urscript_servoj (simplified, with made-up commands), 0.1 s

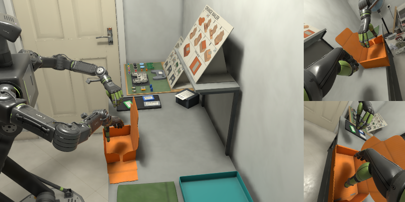R joints 76 38 -101 103 64 -32 11, 466 -31 878, 8 6 -100, 44 89 9, 95, tips 15 -8 124, 21 102 126, 4 102 125, -13 102 122, -28 99 105. L joints 41 57 -53 95 114 -41 -59, 495 180 920, 17 -37 -91, -39 82 -41, 0, tips 15 -41 124, 21 -51 126, 4 -51 125, -12 -51 122, -27 -53 109. Torso joints 461. Base. Camera 476 -1337 1850, 13 85 -52, 99 -16 -1
right: servoj([1.3265, 0.6549, -1.7648, 1.7920, 1.1188, -0.5595, 0.1850])
right: rq_move(3)
right: set_thumb([0.015, -0.008, 0.124])
right: set_index([0.021, 0.102, 0.126])
right: set_middle([0.004, 0.102, 0.125])
right: set_ring([-0.013, 0.102, 0.122])
right: set_little([-0.028, 0.099, 0.105])
left: servoj([0.7163, 0.9955, -0.9253, 1.6605, 1.9890, -0.7072, -1.0295])
left: rq_move(255)
left: set_thumb([0.015, -0.041, 0.124])
left: set_index([0.021, -0.051, 0.126])
left: set_middle([0.004, -0.051, 0.125])
left: set_ring([-0.012, -0.051, 0.122])
left: set_little([-0.027, -0.053, 0.109])
set_torso([0.461])
set_base([0.000, 0.000, 0.0000])

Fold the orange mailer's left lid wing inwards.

right: servoj([1.3904, 0.6217, -1.8186, 1.6705, 1.5159, -0.5615, -0.2498])
right: rq_move(0)
right: set_thumb([0.015, -0.010, 0.123])
right: set_index([0.021, 0.102, 0.125])
right: set_ring([-0.013, 0.103, 0.122])
right: set_little([-0.028, 0.102, 0.104])
left: set_thumb([0.019, -0.071, 0.109])
left: set_index([0.019, -0.034, 0.117])
left: set_middle([0.005, -0.043, 0.121])
left: set_ring([-0.012, -0.052, 0.122])
left: set_little([-0.027, -0.054, 0.109])
set_base([0.000, 0.000, 0.0001])
